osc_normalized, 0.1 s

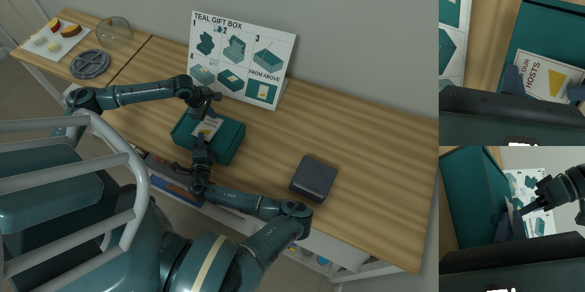R 464 40 955, 90 43 -9, 11 -1 99, 6. L 568 41 956, 27 -26 -93, -96 -2 -27, 0. Base. Camera 55 -288 1778, 42 27 -87, 41 -91 -8

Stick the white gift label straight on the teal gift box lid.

[0.000, 0.000, 0.000, 0.000, 0.000, 0.000, 0.72, 0.002, -0.003, -0.002, 0.000, 0.000, 0.000, 1.00, 0.000, 0.000, 0.000]
